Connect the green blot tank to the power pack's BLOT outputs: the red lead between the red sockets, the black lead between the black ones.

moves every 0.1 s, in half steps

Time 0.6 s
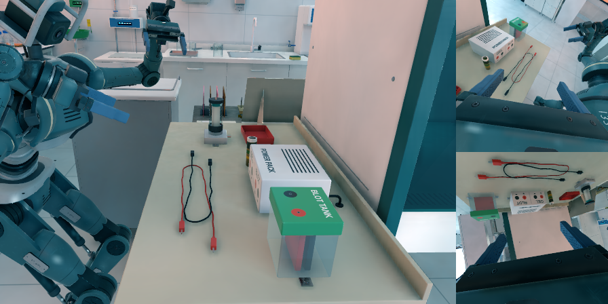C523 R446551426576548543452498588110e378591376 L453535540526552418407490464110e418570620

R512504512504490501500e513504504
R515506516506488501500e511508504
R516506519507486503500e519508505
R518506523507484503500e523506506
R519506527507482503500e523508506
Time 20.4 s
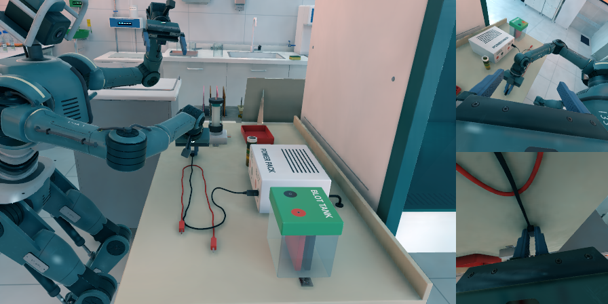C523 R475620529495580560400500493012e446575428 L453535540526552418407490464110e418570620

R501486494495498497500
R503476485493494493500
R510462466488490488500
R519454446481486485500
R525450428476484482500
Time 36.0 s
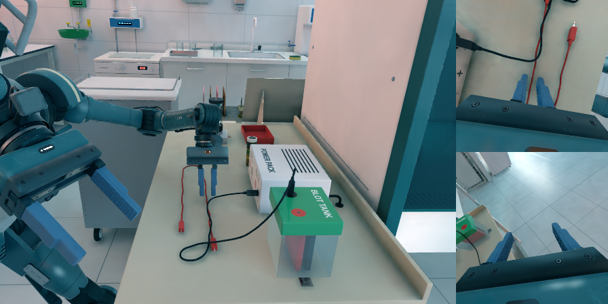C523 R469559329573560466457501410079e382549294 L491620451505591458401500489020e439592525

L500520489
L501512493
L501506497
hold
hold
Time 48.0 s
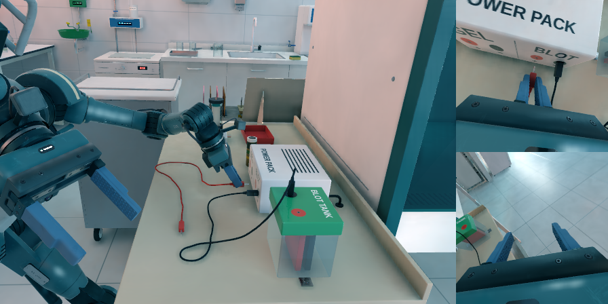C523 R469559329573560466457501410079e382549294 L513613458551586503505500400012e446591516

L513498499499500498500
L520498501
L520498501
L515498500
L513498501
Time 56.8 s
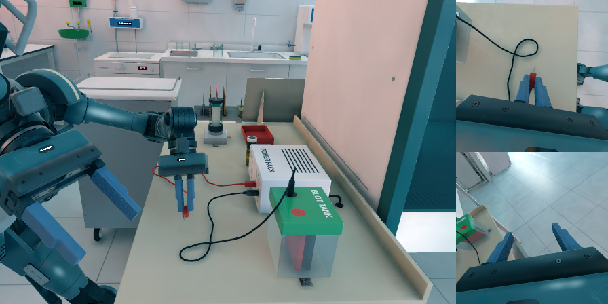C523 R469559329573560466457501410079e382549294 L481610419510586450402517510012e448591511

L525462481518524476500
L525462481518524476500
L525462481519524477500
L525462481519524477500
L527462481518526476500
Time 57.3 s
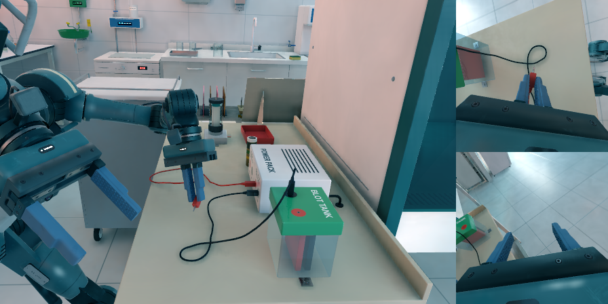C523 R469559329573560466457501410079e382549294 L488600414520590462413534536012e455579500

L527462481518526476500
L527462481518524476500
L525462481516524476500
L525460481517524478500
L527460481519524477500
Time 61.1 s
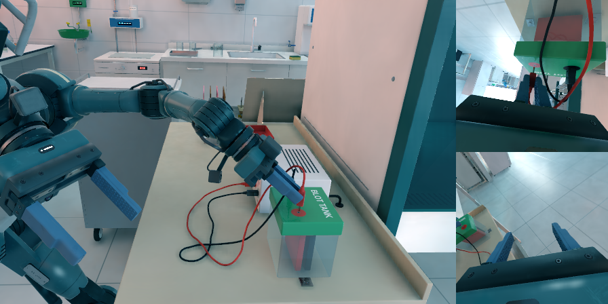C523 R469559329573560466457501410079e382549294 L537582389575560474533500594012e457557467

L501514502
L501518502501500502500
L502524499501500504500
L502528499502500506500
L502528499503500507500
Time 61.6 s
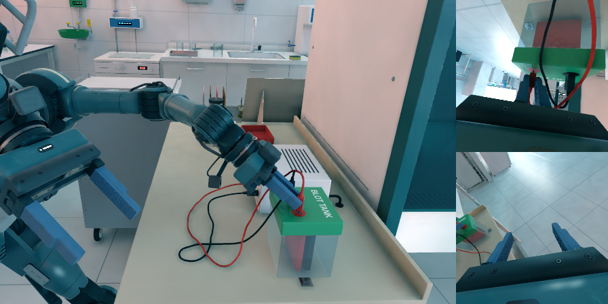C523 R469559330573559466457501410079e382549294 L537585389575561474533500594012e457558467

L502530499
hold
L502514499501500502500
L500504500499500498500
L500500500
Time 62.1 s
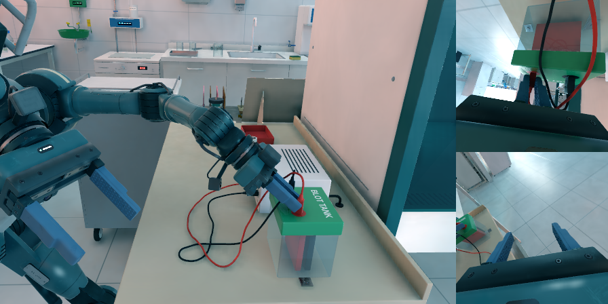C523 R469559329573560466457501410079e382549294 L537586389575560474533499594012e457559467

L502498499
L502496499
hold
hold
L500498500499500498518
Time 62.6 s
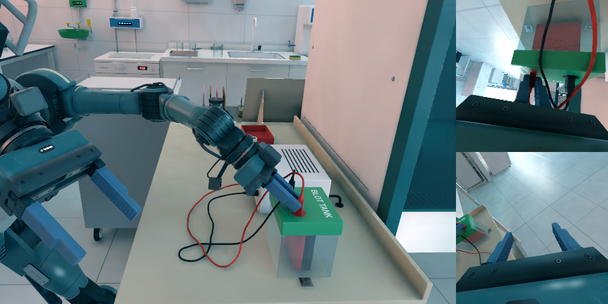C523 R469559329573560466457501410079e382549294 L537586389575561474533500594012e457559467

L500498500500500500500
hold
hold
hold
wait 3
L496498501
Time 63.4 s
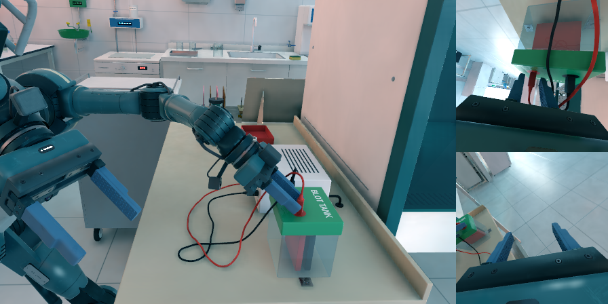C523 R469559329573560466457501410079e382549294 L537586389575561474533500594030e457559467

L487490505e503504512
L478480509
L464468512
L452452515500500500540
L439448514500500500540
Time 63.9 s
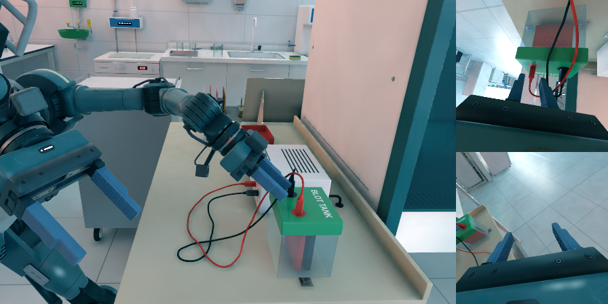C523 R469559329573560466457501410079e382549294 L529579392575561474533500594033e458556474

L430450508500500500540
L420464500500500500538
L415478491
L426490488
L444498490
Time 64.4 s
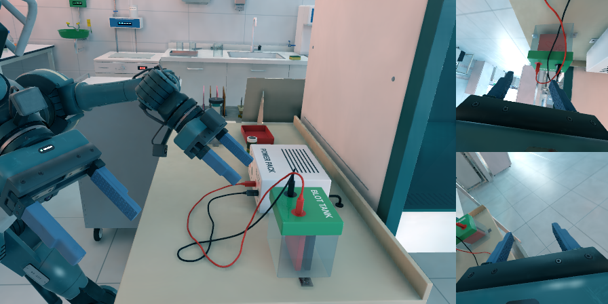C523 R469559329573560466457501410079e382549294 L509570391575560474533500594078e457550479

L469500493
L488500496
hold
L497500499
hold
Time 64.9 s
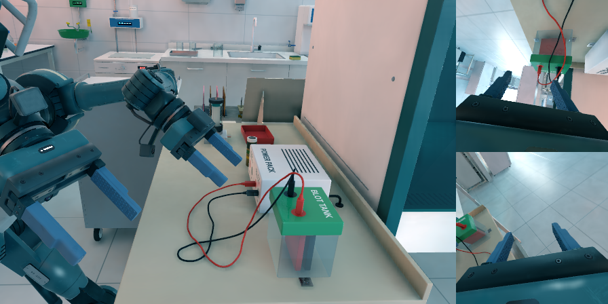C523 R469559329573560466457501410079e382549294 L505570390575561474533500594080e457549478

hold
hold
hold
hold
hold
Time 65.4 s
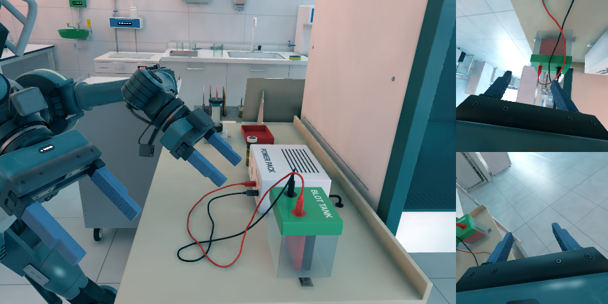C523 R469559329573560466457501410079e382549294 L505570390575561474533500594080e457549478

hold
hold
hold
hold
hold
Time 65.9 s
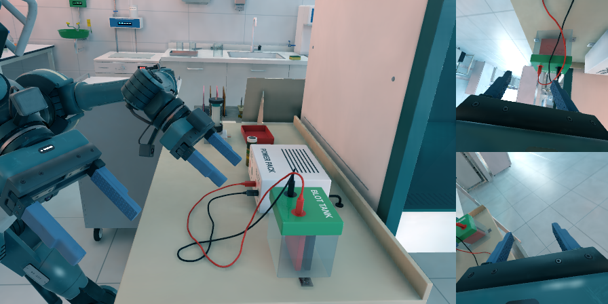C523 R469559329573560466457501410079e382549294 L505570390575561474533500594080e457549478

done
